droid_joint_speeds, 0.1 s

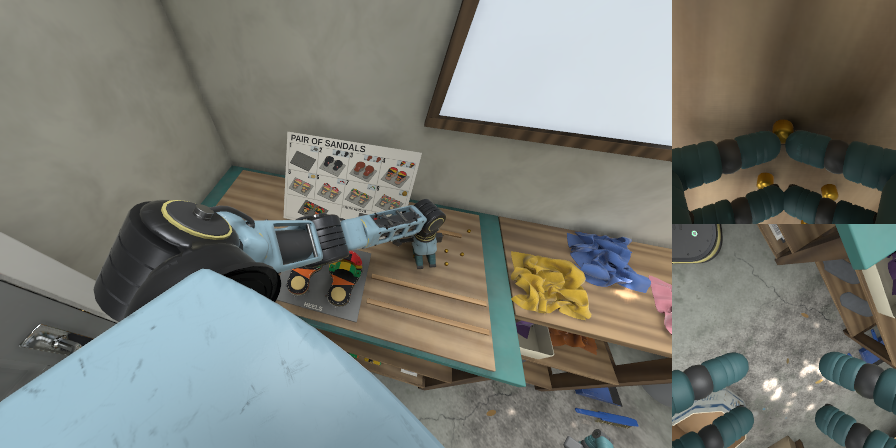R joints -15 73 -18 129 48 -68 46, 342 -313 960, 18 0 -98, 98 -1 18, 38, tips 19 -27 111, 19 27 111, -19 27 111, -19 -26 111. L joints 40 8 -37 47 34 -68 -116, 578 133 865, 16 -15 -98, 70 71 1, 2, tips 19 8 108, 19 -10 108, -19 -6 108, -19 6 108. Torso joints 872. Base. Head 46 53. Camera 105 51 1564, 42 43 -80, 71 -70 0

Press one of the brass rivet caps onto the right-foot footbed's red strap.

[0.00, 0.00, 0.00, 0.00, 0.00, 0.00, 0.00, 0.66, 0.000, 0.000, 0.000, 0.000, 0.000, 0.000, 0.000, 0.000, 0.000, 0.000, 0.000, 0.000, -0.06, 0.11, 0.01, 0.32, 0.01, -0.19, 0.09, 1.00, 0.000, -0.011, -0.008, 0.000, 0.010, -0.010, 0.000, 0.011, -0.001, 0.000, 0.000, 0.000, 0.000, 0.000, 0.000, 0.00, 0.00, 0.00]
